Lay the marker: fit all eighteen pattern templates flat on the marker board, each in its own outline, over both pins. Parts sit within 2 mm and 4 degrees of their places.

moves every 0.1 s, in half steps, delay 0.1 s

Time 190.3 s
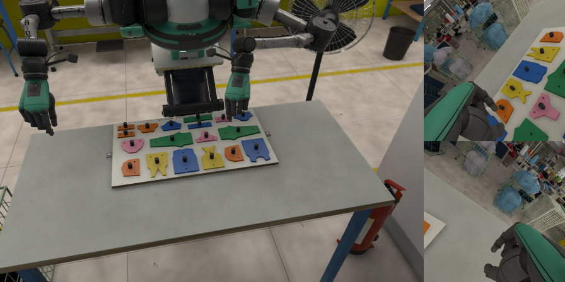C543 R385652431501600500510500401012t515527624i515566626m506543574r490540566l479539559e349611533 L523665465500600500516500599013t515473624i515434625m506457574r490460566l478461559e597626537

L631476503502480500500
L631476503500480500500
L630476507500480500500
L630478509500480500500
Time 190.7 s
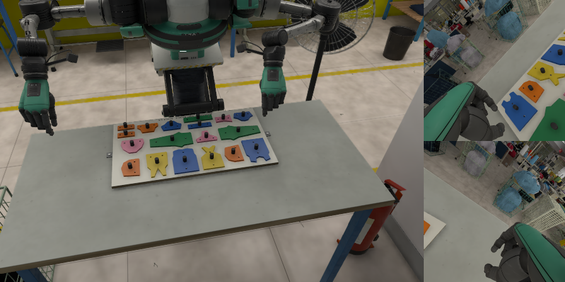C543 R385652431501600500510500401012t515527624i515566626m506543574r490540566l479539559e349611533 L553660466500600500500500600013t515473624i515434625m506457574r490460566l478461559e603616557

L629478513500480500500
L629480515500482498500
L629480517500482498500
L629480519500480500500
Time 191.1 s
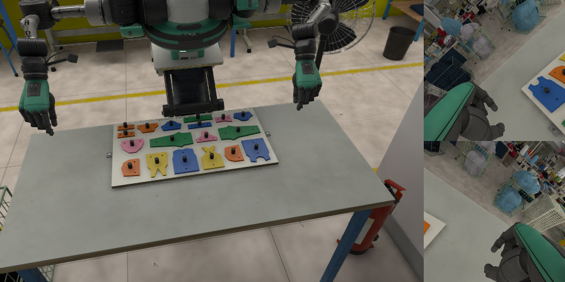C543 R385652431501600500510500401012t515527624i515566626m506543574r490540566l479539559e349611533 L576656469500600500489500599013t515473624i515434625m506457574r490460566l478461559e603607573

L628480521500480500500
L628484521500480500500e491488539
L607488518500484500500e493494525
L573492512500488500500
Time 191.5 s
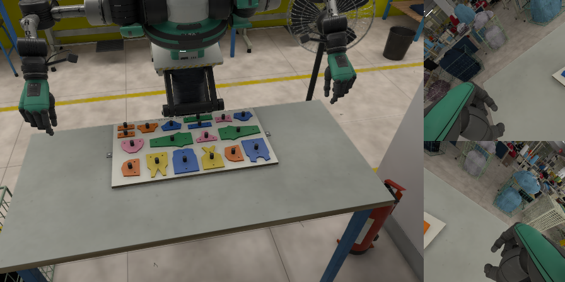C543 R385652431501600500510500401012t515527624i515566626m506543574r490540566l479539559e349611533 L601653473499600499476500597013t515473624i515434625m506457574r490460566l478461559e601603581

L537498508
L514496500500498498500
hold
hold
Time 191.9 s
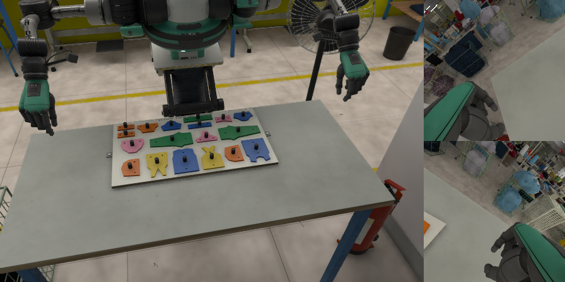C543 R385652431500600500510500401012t515527624i515566626m506543574r490540566l479539559e349611533 L606652474500600500473500596013t515473624i515434625m506457574r490460566l478461559e601603582

hold
hold
hold
hold
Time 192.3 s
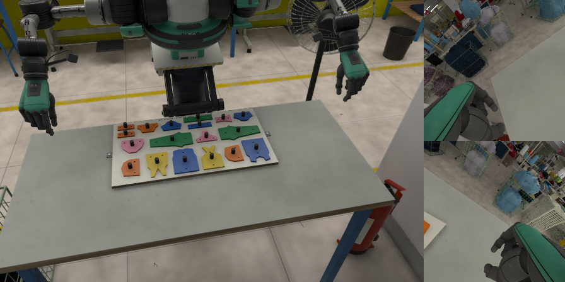C543 R385652431500600500510500401012t515527624i515566626m506543574r490540566l479539559e349611533 L606652474500600500473500596013t515473624i515434625m506457574r490460566l478461559e601603582

hold
hold
hold
hold
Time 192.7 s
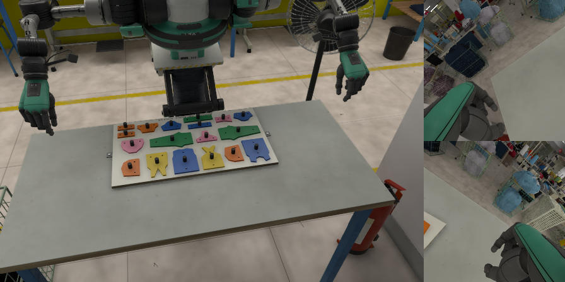C543 R385652431500600500510500401012t515527624i515566626m506543574r490540566l479539559e349611533 L606652474500600500473500596013t515473624i515434625m506457574r490460566l478461559e601603582

done
